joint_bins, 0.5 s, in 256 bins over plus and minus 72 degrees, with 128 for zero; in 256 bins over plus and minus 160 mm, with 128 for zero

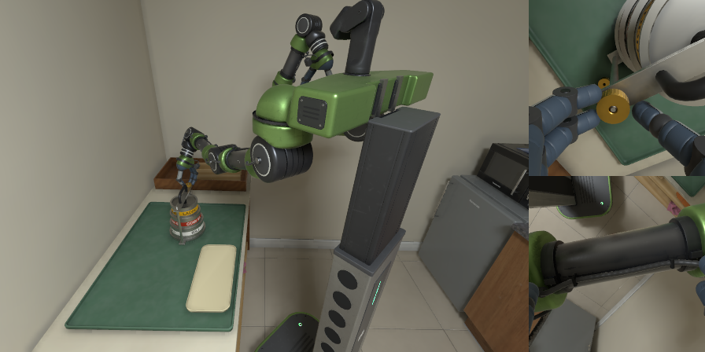R joints -5 80 126 -4 114 3, 275 -197 1513, 0 0 -100, 100 0 0, 126, tips 0 -75 146, 12 74 147, -12 74 147. L joints -13 61 32 -38 -107 -73, 744 138 1045, 0 0 -100, -19 98 0, 25, tips 0 21 146, 12 -21 147, -12 -21 147. Torso joints 699. Base. Camera -289 667 1697, 61 -63 -48, -71 -70 3

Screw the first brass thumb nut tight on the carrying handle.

128 128 128 128 128 128 255 128 128 128 128 128 128 128 128 128 127 117 150 123 136 101 10 128 124 128 128 131 128 128 131 128 128 128 128 128
